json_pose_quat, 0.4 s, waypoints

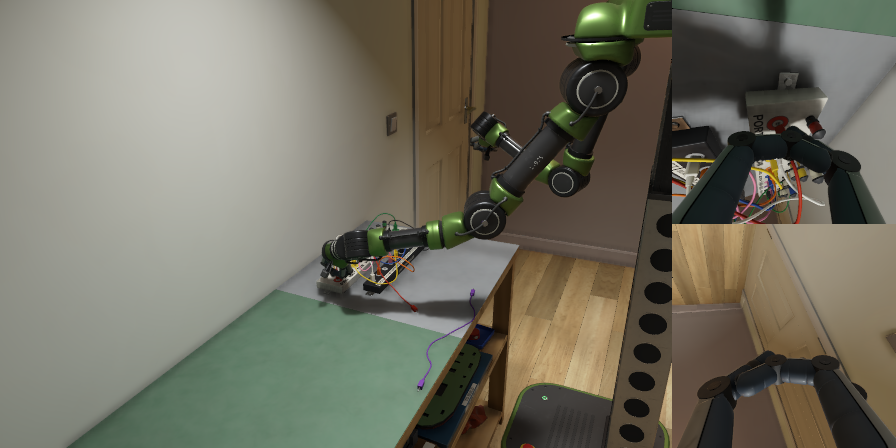R 532 -502 1064, 56 -65 -52, 83 48 28, 0, tips 0 -18 146, 12 -22 97, -12 20 146. L 738 292 851, 32 -42 -85, 94 5 33, 0, tips 0 10 146, 12 21 97, -12 -10 144. Base. Camera -49 1503 1624, 50 -78 -39, -86 -51 -7
{"right": {"position": [0.532, -0.502, 1.064], "rotation": [0.474, 0.493, 0.719, -0.127], "gripper": 0.000, "thumb": [0.000, -0.018, 0.146], "index": [0.012, -0.022, 0.097], "middle": [-0.012, 0.020, 0.146]}, "left": {"position": [0.738, 0.292, 0.851], "rotation": [0.274, 0.690, 0.669, -0.034], "gripper": 0.000, "thumb": [0.000, 0.010, 0.146], "index": [0.012, 0.021, 0.097], "middle": [-0.012, -0.010, 0.144]}, "base": [0.000, 0.000, 0.000]}

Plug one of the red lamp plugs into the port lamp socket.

{"right": {"position": [0.533, -0.502, 1.064], "index": [0.012, -0.021, 0.097], "middle": [-0.012, 0.020, 0.147]}, "left": {"position": [0.738, 0.291, 0.844], "rotation": [0.273, 0.690, 0.670, -0.034], "thumb": [0.000, -0.002, 0.141], "index": [0.012, 0.021, 0.098], "middle": [-0.012, 0.008, 0.135]}}
